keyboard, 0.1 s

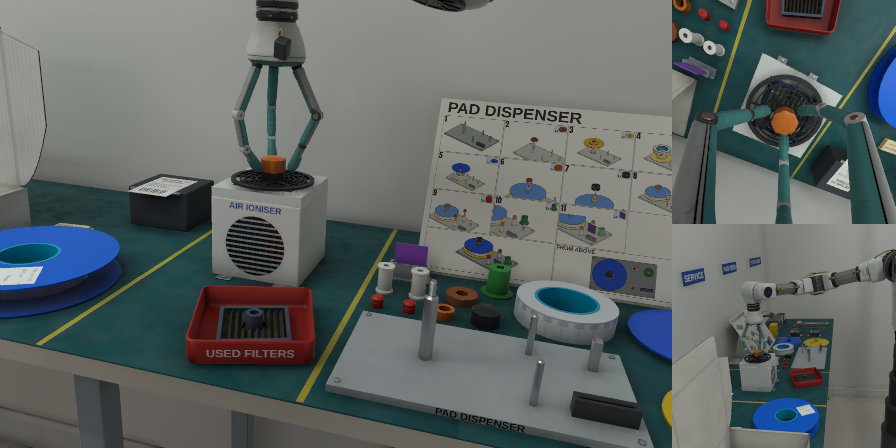R -84 192 860, 0 100 1, -95 0 32, 44, tips 0 -29 199, 25 14 200, -25 14 199. Base. Camera 362, 2 32 95, 100 -6 0

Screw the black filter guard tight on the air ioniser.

> a1 s1 k1 q12 x4 thumb 0 3 0 index -3 -2 0 middle 2 -1 0
